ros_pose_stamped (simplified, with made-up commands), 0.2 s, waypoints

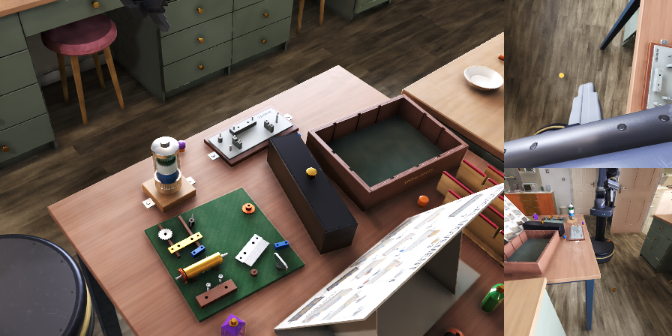R 628 208 1059, 43 16 -89, 74 -63 24, 0. Base. Camera 530 -959 1745, 20 67 -72, 97 -24 5
pose: {position: {x: 0.6279, y: 0.2085, z: 1.0589}, orientation: {x: 0.871, y: 0.429, z: 0.236, w: 0.024}}
gripper: {position: 0.0000}
base: {forward: 0.0000, left: 0.0000, turn_left: 0.000}

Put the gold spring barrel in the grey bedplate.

pose: {position: {x: 0.6282, y: 0.2103, z: 1.0583}, orientation: {x: 0.871, y: 0.430, z: 0.235, w: 0.025}}
base: {forward: 0.0157, left: 0.0298, turn_left: -0.019}
